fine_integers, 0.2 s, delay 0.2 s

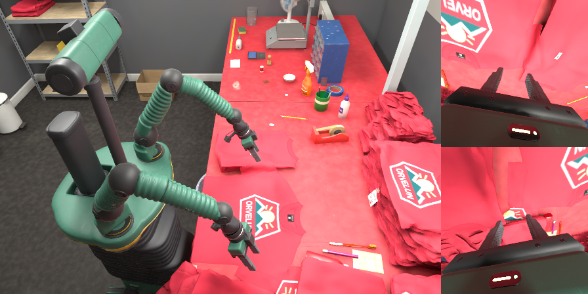R 592 -242 201, 40 -4 -91, 10 100 0, 55. L 552 310 182, 40 9 -91, -21 98 0, 55. Base. Camera 633 -818 1275, -16 72 -68, 98 18 -5
59249,-24209,20113,1321,27215,-260,5537,55179,31043,18191,-2911,27064,618,5549,0,0,0

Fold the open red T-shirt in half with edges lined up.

60002,-24173,17568,1387,27285,-301,5537,55228,31111,18133,-2911,27063,607,5549,-4,48,2
